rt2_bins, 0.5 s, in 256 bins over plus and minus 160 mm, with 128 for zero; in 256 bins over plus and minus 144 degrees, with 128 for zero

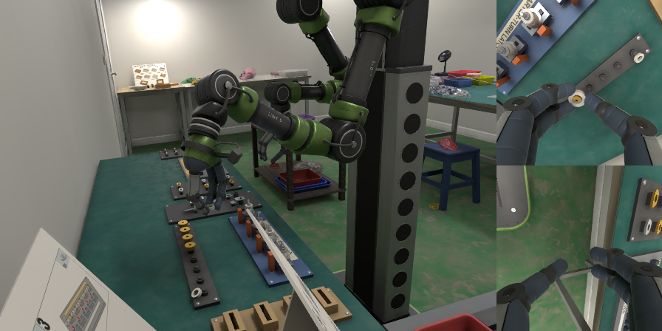R 224 -198 45, 47 7 -88, 87 12 48, 26, tips 0 -22 145, 12 21 147, -12 21 147. L 565 308 134, -3 -4 -100, 76 64 -5, 9, tips 0 14 145, 12 -13 146, -12 -11 147. Base. Camera 706 1007 450, -30 -90 -31, -94 33 -6

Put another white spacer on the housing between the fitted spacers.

0 128 128 128 128 128 128 203 128 128 128 128 128 128 128 128 128 51 89 107 128 128 149 255 128 128 128 128 128 128 128 128 128 128 128 128
